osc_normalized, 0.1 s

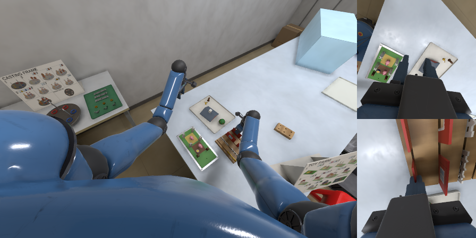R 587 -336 62, 0 0 -100, -72 70 0, 3. L 653 130 294, 12 -2 -99, 94 -33 12, 36. Base. Camera 98 15 893, 51 12 -85, 23 -97 0

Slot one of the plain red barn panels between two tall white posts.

[-0.005, 0.021, 0.080, 0.000, 0.002, 0.020, 0.99, 0.000, 0.000, 0.000, 0.000, 0.000, 0.000, 0.23, 0.000, 0.000, 0.000]
